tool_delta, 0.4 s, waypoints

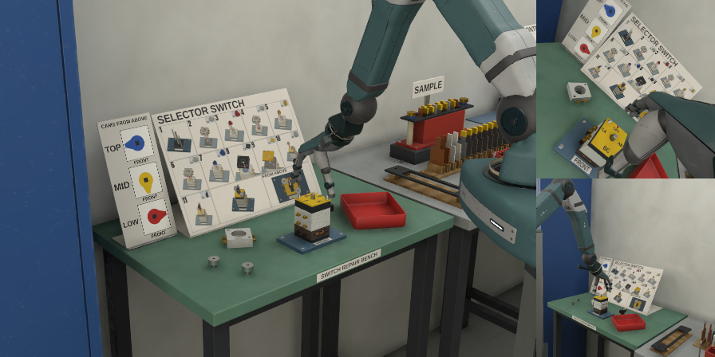R 104 620 1591, 0 100 0, -64 0 77, 96, tips 15 -12 123, 24 106 124, 6 106 126. Base. Camera 757, 0 36 93, 100 0 0

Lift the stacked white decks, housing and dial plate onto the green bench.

R501500539500500500478t500514501i500483501m500488500 B500500500
